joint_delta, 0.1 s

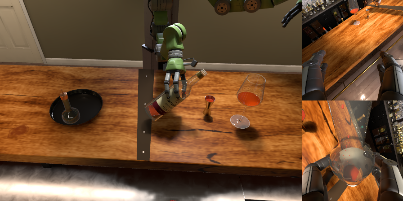R joints 35 10 53 79 35 -117 68, 564 -549 1239, 55 -46 -69, 20 -73 65, 57, tips 19 -38 146, 18 34 146, -18 40 146, -18 -41 147. L joints 23 50 42 35 120 -148 69, 673 224 1345, 27 -75 -60, -95 -12 -28, 126, tips 18 74 147, 18 -74 147, -18 -74 147, -18 74 147. Torso joints 824. Camera 1018 -1071 1851, -56 48 -68, 66 75 -1

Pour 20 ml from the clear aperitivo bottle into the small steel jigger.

R460486478527410514438485t500531492i500460485m500457486r500544486 L501499501500501500500500
